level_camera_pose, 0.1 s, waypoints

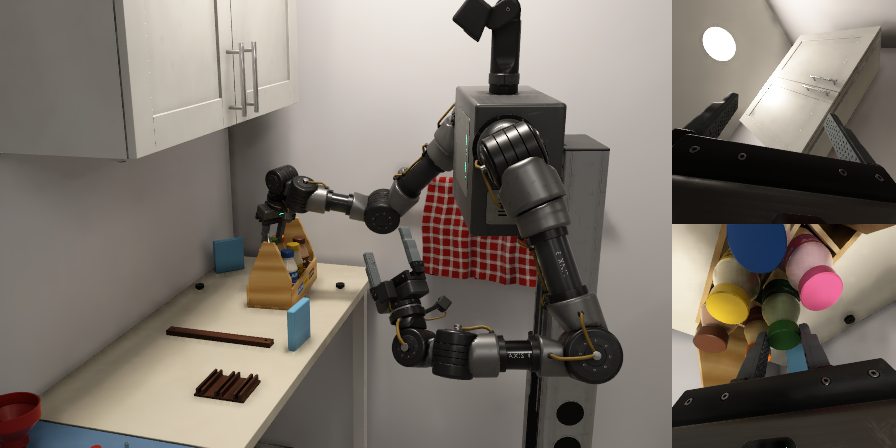R -200 656 2112, -20 94 27, -80 0 -60, 39. L 94 446 1381, -24 -77 60, -54 62 58, 110. Base. Camera 824, 0 28 96, 100 1 0
R450664778480594527420500440039 L523611595476423560446562558110 B500500500

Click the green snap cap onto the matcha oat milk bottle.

R450664778480594528420500440000 L523611595476424560447562558110 B499500500
